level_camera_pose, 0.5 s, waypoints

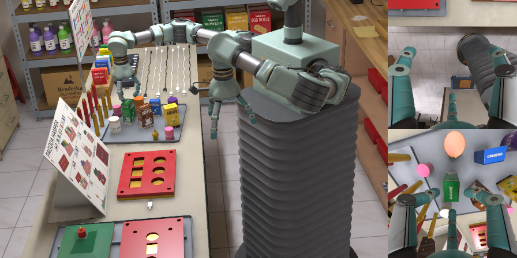R -368 989 2115, 1 100 0, 67 -1 -74, 53, tips 0 -36 146, 30 17 146, -29 17 146. L 33 795 1458, 0 100 0, -52 0 85, 142, tips 0 82 147, 71 -41 147, -71 -41 147. Base. Camera 1124, -4 49 87, 100 8 0
R408747779501600500567499426053t500500500i500500500m500500500 L508699614500600500448500585142t500500500i500500500m500500500 B500500500

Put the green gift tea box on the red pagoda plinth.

R408749779500600500567500426058t500499500i503501501m497501501 B501499501
